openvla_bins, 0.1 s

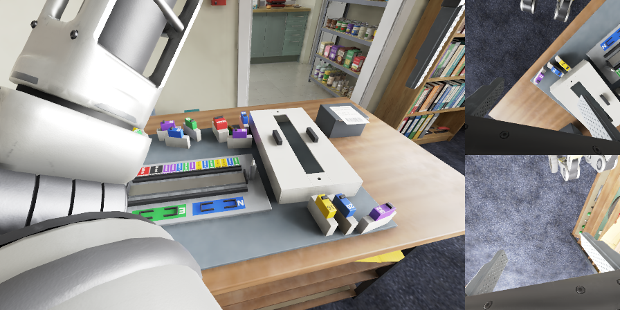R 430 202 -69, 0 77 64, -66 -48 58, 110. L 245 -58 192, 0 77 64, -66 -48 58, 110. Base. Head 49 40. Camera 411, 0 -77 -64

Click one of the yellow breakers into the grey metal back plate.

128 128 128 128 128 128 255 128 128 129 128 125 126 255 128 128 128 128 128
